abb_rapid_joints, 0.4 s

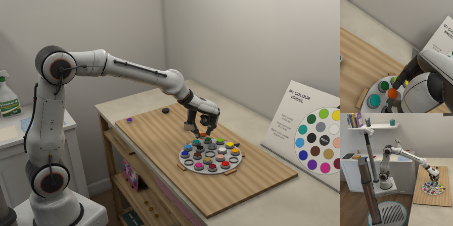R joints 23 10 107 -19 30 9, 632 -235 87, 1 1 -100, 86 -52 0, 12, tips 22 43 176, 22 90 178, 10 63 89, -15 60 80, -31 59 73. Torso joints 401. Base. Camera -442 -905 805, 71 55 -44, 58 -81 -7
MoveAbsJ [22.6,10.0,107.4,-18.6,30.2,9.2], vmax, fine, tool0;
g_MoveTo 11.9;
Set_thumb [21.6,43.4,175.9];
Set_index [22.2,89.8,177.5];
Set_middle [9.5,63.4,89.4];
Set_ring [-14.5,60.3,80.1];
Set_little [-31.1,59.2,72.5];
Set_torso [400.8];
Set_base [0.0,0.0,0.0];

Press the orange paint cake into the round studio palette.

MoveAbsJ [32.5,14.0,102.4,-13.6,30.9,0.5], vmax, fine, tool0;
g_MoveTo 0.0;
Set_thumb [22.5,50.8,174.3];
Set_index [23.2,82.0,175.6];
Set_middle [9.5,63.6,89.6];
Set_ring [-14.8,60.0,80.5];
Set_little [-30.3,58.8,73.0];
